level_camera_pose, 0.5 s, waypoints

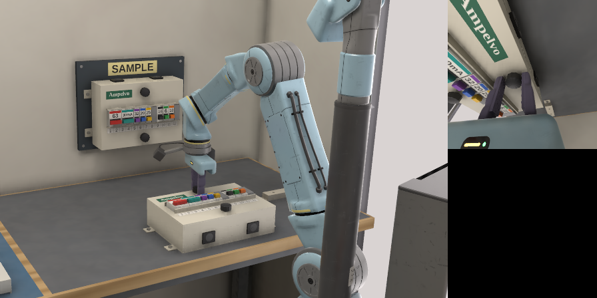R -49 538 1486, 0 100 0, -40 0 92, 29. Base. Camera 621, 1 28 96, 100 -4 0
R488634622500600500460500592029 B500500500

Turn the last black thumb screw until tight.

R486634619500600500402500517020
